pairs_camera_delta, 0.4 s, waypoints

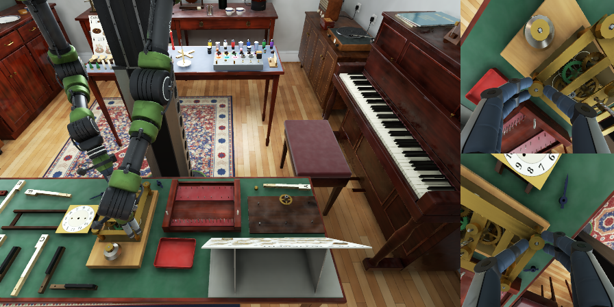R -452 115 948, 1 71 71, -62 -55 55, 20, tips 0 -22 145, 12 15 147, -12 16 146. L -330 248 813, 1 71 71, -65 -53 54, 17, tips 0 18 145, 12 -16 147, -12 -17 146. Base. Camera 1655, -1 -71 -71

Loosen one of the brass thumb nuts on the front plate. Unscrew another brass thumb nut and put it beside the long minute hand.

R: position x=+2 y=+0 z=+0 rotation rx=-0.4 ry=-34.8 rz=-35.3 grip=-20 thumb thumb_x=+0 thumb_y=+10 thumb_z=-4 index index_x=+0 index_y=-6 index_z=-3 middle middle_x=+0 middle_y=-6 middle_z=-2 | L: position x=+0 y=+1 z=-1 rotation rx=-0.5 ry=-36.2 rz=-36.2 grip=-17 thumb thumb_x=+0 thumb_y=-12 thumb_z=-4 index index_x=+0 index_y=+9 index_z=-4 middle middle_x=+0 middle_y=+10 middle_z=-3 | base forward=+0 left=+0 turn_left=+0.0
